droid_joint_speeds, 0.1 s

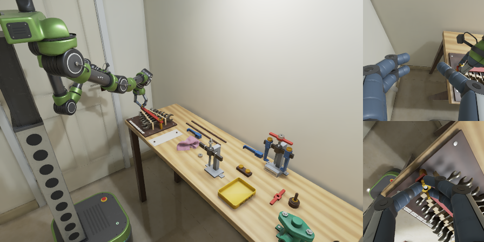R joints -33 51 36 33 -100 71, 586 167 944, 6 -5 -100, 81 -58 8, 3, tips 0 -10 144, 12 8 145, -12 13 145. L joints 40 -4 133 66 -103 61, 496 343 1112, 82 0 -58, 0 -100 0, 45, tips 0 32 145, 12 -31 146, -12 -30 146. Torso joints 694. Base. Camera -75 -1245 1679, 51 70 -50, 80 -60 -2

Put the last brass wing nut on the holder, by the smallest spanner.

[0.02, -0.19, 0.39, 0.15, 0.21, 0.69, 1.00, 0.000, 0.000, 0.000, 0.000, 0.000, 0.000, 0.000, 0.000, 0.000, 0.00, 0.00, 0.00, 0.00, 0.00, 0.00, 0.64, 0.000, 0.000, 0.000, 0.000, 0.000, 0.000, 0.000, 0.000, 0.000, -0.001, 0.000, 0.000, 0.00]
